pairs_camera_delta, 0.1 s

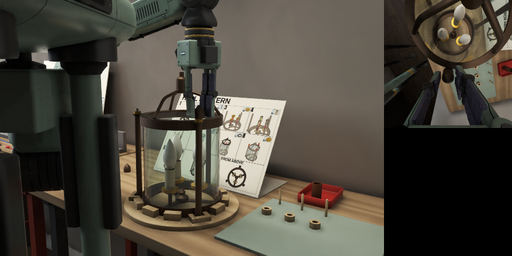R 15 -42 778, 0 98 17, 83 -9 54, 31. Base. Camera 367, 0 -98 -18

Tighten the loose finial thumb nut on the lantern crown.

position x=+0 y=+0 z=+0 grip=-12 | base forward=+0 left=+0 turn_left=+0.0
